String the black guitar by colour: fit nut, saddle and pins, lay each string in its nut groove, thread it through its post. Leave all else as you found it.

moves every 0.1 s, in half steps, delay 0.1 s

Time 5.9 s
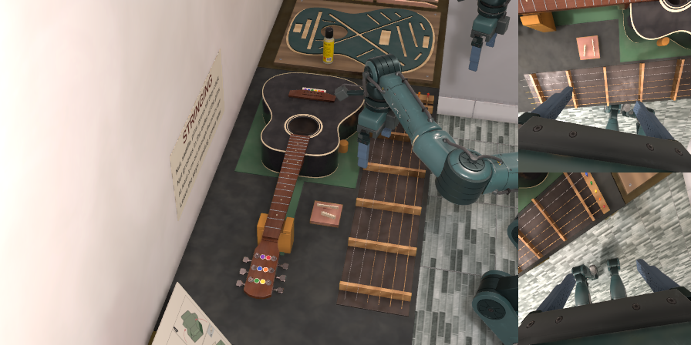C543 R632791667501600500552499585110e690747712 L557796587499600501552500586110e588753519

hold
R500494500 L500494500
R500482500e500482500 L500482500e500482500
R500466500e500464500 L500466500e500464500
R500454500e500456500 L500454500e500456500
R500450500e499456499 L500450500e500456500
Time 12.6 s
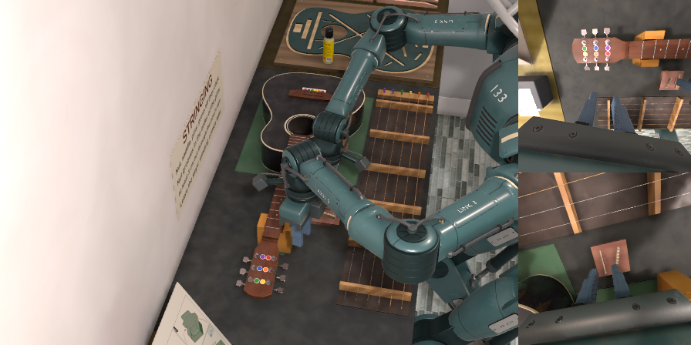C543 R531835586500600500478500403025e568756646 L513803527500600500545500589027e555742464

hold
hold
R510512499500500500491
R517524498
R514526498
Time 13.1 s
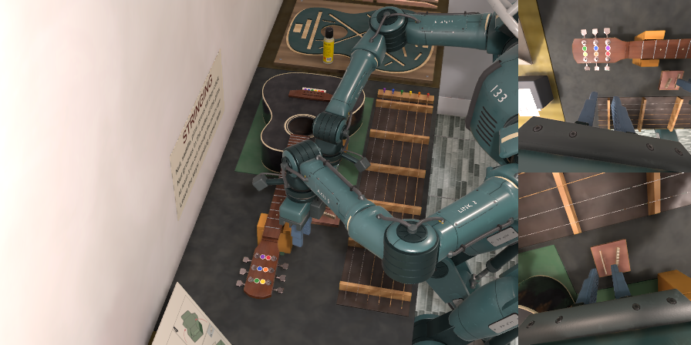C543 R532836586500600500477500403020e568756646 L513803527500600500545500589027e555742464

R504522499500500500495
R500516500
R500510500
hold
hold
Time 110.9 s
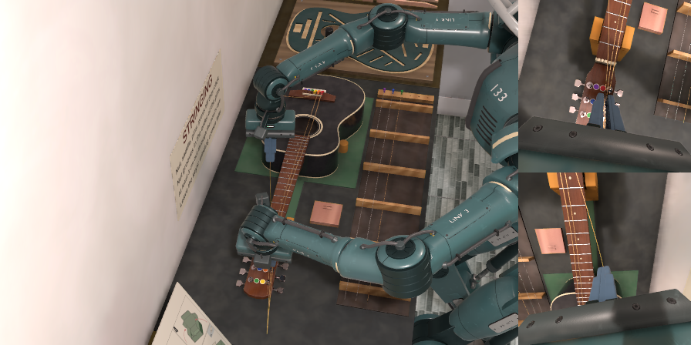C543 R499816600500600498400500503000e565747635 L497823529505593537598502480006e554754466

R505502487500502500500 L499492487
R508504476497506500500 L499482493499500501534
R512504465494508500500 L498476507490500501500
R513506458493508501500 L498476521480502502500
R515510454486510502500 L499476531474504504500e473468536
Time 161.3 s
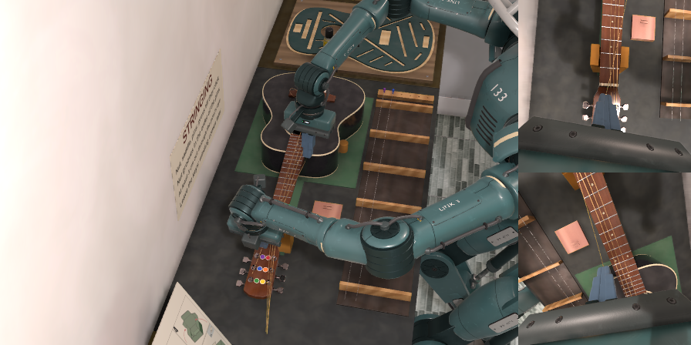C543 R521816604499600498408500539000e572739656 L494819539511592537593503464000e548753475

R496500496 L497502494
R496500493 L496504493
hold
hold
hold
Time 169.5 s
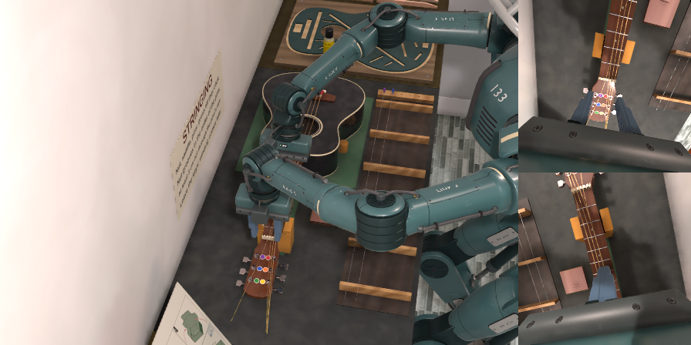C543 R505821581493596473403500524000e566750641 L495812538501600502597500476040e545743481

hold
L500500500500500500500
hold
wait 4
R500500497
hold
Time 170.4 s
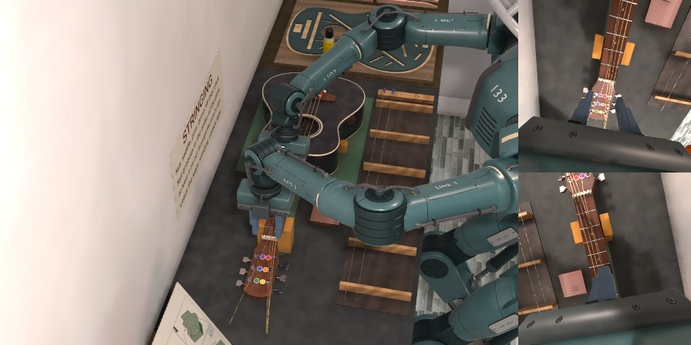C543 R504821580493596472403500524000e566751640 L496812539500600500597500476040e544742483

hold
hold
hold
hold
R500500500500500500510 L511500498500500500476
R500498500500500500508 L529500496
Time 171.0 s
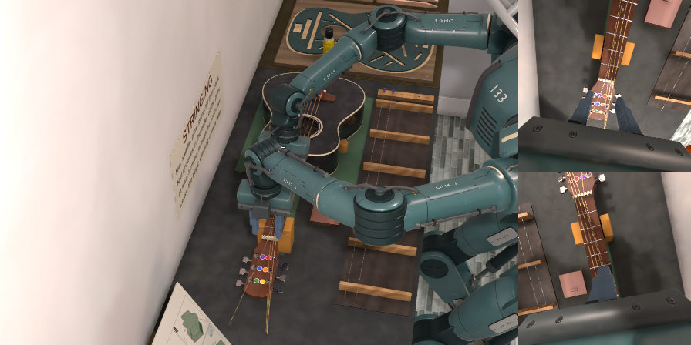C543 R504821579493596471403500524000e566751640 L496812539500600500597500476040e544742483

L547500492
R499496496 L564500490
R499494490 L573498488500498500500
R498490489 L573498488e522488461
R500486497 L573500488
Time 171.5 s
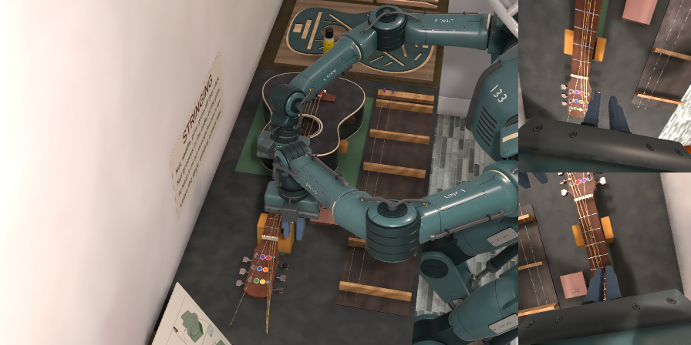C543 R504820578493596472403500524006e566751639 L511811537500600500597500477016e549741474

R504478513500500500514 L574500489
R514468536 L574502489
R526462555 L571508489
R543472574503500497500 L568518489
R557488583506498497500 L564530490e512506484
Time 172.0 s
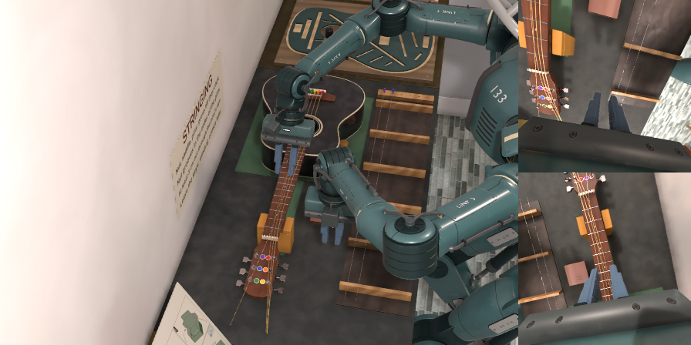C543 R508812587493596472403499524020e568746647 L531813534499600500597501477016e555740464

R564498588509500498500 L554544491
R564502588509500498500 L543556494
R564502588507500496500 L536564495
R564502588507500496500 L529562496
R564502588509500498500 L520548498
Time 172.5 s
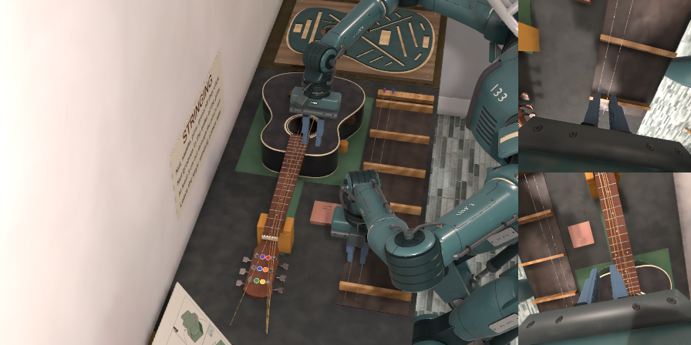C543 R526811611494597478403500524020e580741670 L544827532500600500597500477016e557745462

R564502588509498498500 L511532498
R565502590507498496500 L506516497
R564502588507500496500
R562500589509500498500
R564500588509500498500
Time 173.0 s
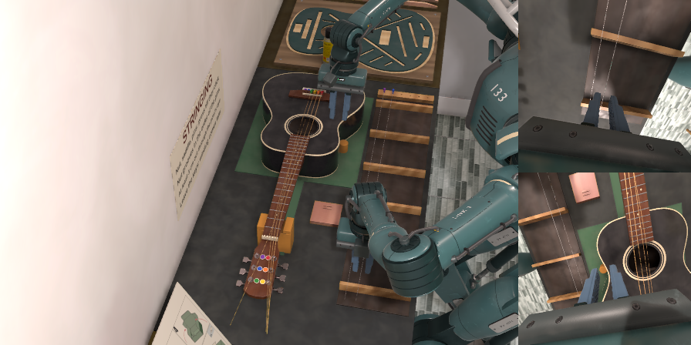C543 R543811635496599486403500523020e599739687 L546833531500600500597500477016e556749462

R564502588507500499500
R562502587506500497500
R562502587507500496500
R562500587509500498500
R564500588509500498500
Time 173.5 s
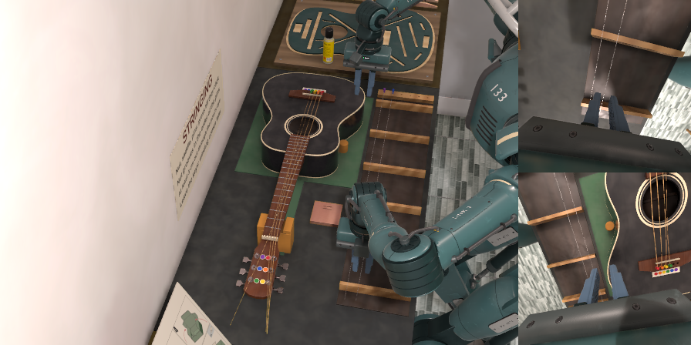C543 R561811659498600492403500523020e624741698 L546833531500600500597500477016e556749462

R564502588509500498500
R561512588509500498500
R558524585509500498500
R552546575
R544566563
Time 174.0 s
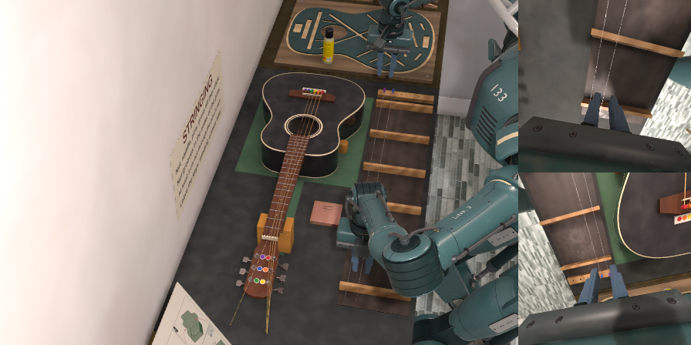C543 R577815682499600499403500523020e647745700 L546833531500600500597500477016e556749462

R534576550
R525572537
R516552523
R508532515
R504514507
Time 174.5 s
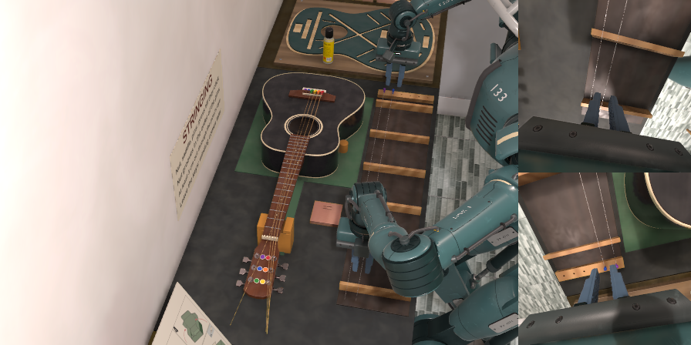C543 R585831693500600499403500523020e653747699 L546833531500600500597500477016e556749462

hold
hold
hold
hold
R500510500500500500496 L499510501500498500500
R500518500 L499518501
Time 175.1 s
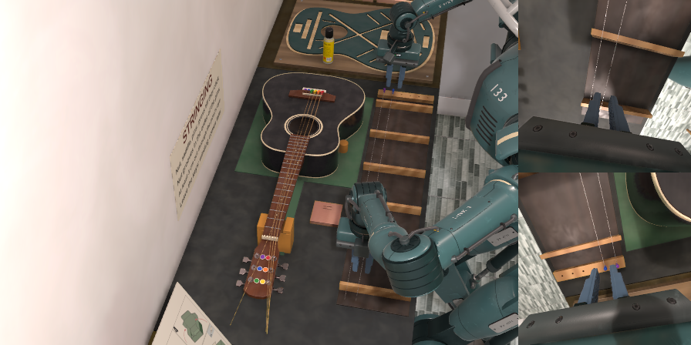C543 R586833694500600500403500523020e653747699 L546833531500600500597500477016e556749462

R500522500 L500520500500498500500
R500520500 L500518500500498500496
R500514500 L500514500
R500508500 L500508500
R500504500
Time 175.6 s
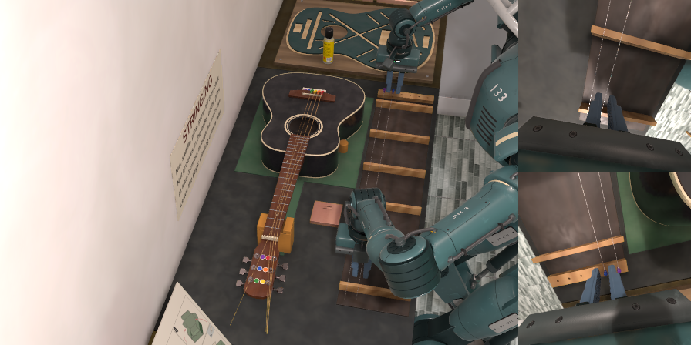C543 R586838694500600500403500523016e651748699 L546838531500600500598500479012e556751463

hold
hold
R499500499500500500484 L500500500500500500488
hold
R500500500
hold
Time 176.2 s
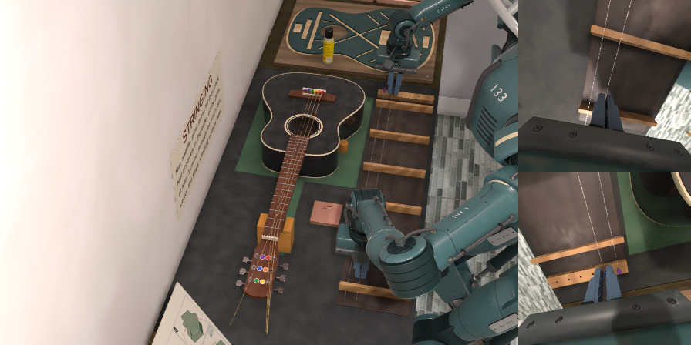C543 R586839693500600500403500523006e651748699 L546838531500600500598500479000e556751463

hold
hold
R500488500 L500490500
R499476499 L500478500
R497466497 L499464499
R493458495 L497454494
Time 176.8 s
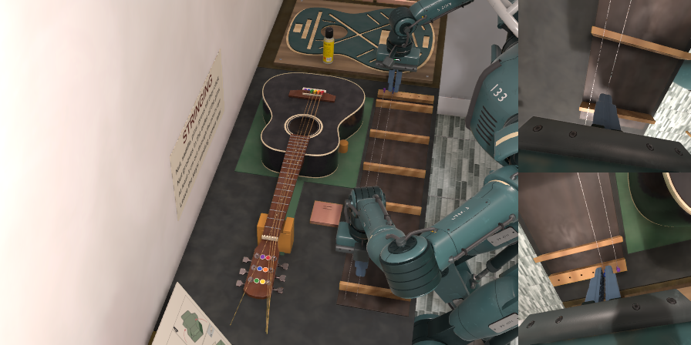C543 R585837693500600500403500523005e652747699 L546837531500600500598500479000e556750463

R485444495 L495440491
R476434492 L493428490
R467424487e496496501 L487416485e521460478
R455420484e470492503 L478410479
R437434479e443486506 L463424474
